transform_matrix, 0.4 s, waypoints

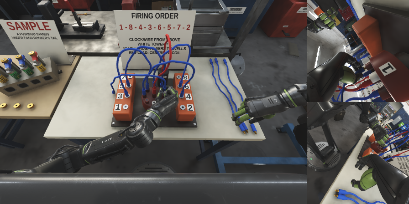R 295 -354 973, 0 0 -100, -1 100 0, 40, tips 15 19 124, 24 75 126, 6 75 125, -10 40 66, -21 39 60. L 420 -49 1009, 99 8 -10, -8 100 1, 8, tips 15 -35 124, 23 -58 126, 7 -58 125, -10 -43 56, -22 -41 51. Base. Head 0 57. Camera 91 -3 1428, 54 0 -84, 0 -100 0
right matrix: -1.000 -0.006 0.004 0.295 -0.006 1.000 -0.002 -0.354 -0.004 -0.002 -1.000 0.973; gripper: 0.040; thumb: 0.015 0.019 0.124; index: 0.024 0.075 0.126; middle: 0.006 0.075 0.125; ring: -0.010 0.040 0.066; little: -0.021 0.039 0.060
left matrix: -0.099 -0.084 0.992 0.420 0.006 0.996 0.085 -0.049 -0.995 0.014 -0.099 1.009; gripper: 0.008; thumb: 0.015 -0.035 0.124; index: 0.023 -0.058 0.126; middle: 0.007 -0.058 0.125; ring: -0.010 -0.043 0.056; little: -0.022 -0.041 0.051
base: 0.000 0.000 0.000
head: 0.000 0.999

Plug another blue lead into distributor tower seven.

right matrix: -1.000 -0.006 0.004 0.294 -0.006 1.000 -0.002 -0.355 -0.004 -0.002 -1.000 0.973; thumb: 0.015 0.018 0.124; middle: 0.006 0.074 0.125
left matrix: -0.099 -0.083 0.992 0.419 0.006 0.996 0.084 -0.047 -0.995 0.015 -0.098 0.996; gripper: 0.000; thumb: 0.021 -0.080 0.097; index: 0.019 -0.031 0.112; middle: 0.005 -0.035 0.111; little: -0.021 -0.041 0.052
